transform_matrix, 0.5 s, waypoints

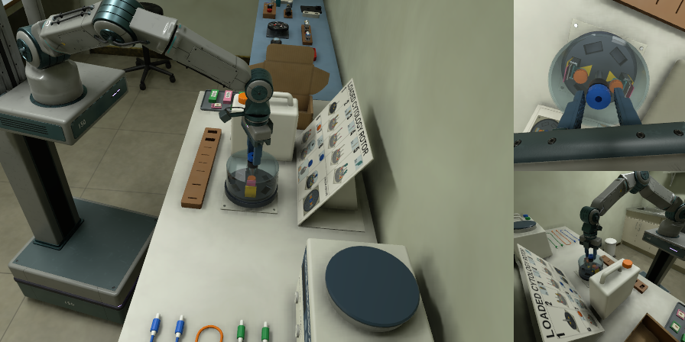R 705 -45 144, 0 -1 -100, -57 82 0, 39. Base. Camera 902 -928 857, -16 75 -65, 97 25 6
matrix: -0.824 -0.566 -0.002 0.705 -0.566 0.824 -0.006 -0.045 0.005 -0.004 -1.000 0.144; gripper: 0.039
base: 0.000 0.000 0.000

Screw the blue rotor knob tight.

matrix: 0.203 -0.979 -0.004 0.705 -0.979 -0.203 -0.007 -0.046 0.006 0.005 -1.000 0.145
base: 0.000 0.000 -0.001
